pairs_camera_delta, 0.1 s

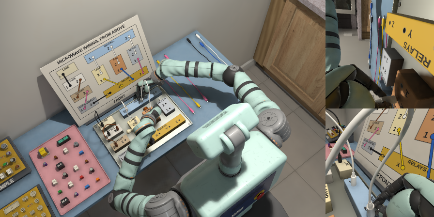R -101 -47 1443, -17 89 42, -94 -28 20, 0, tips 9 44 99, 16 44 103, 6 38 53. L -53 14 1395, -34 -12 93, -74 65 -19, 0, tips 13 -31 104, 13 -50 105, 5 -37 54. Base. Camera 1289, -6 -47 -88

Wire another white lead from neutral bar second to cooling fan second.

R: position x=+2 y=+3 z=+1 rotation rx=+0.0 ry=+0.0 rz=-0.3 thumb thumb_x=+6 thumb_y=+6 thumb_z=-3 index index_x=+1 index_y=-14 index_z=-7 | L: position x=+0 y=+2 z=+2 grip=+1 thumb thumb_x=+2 thumb_y=-20 thumb_z=-8 index index_x=+4 index_y=+19 index_z=-8 middle middle_x=+0 middle_y=-1 middle_z=-2 | base forward=+0 left=+0 turn_left=+0.0
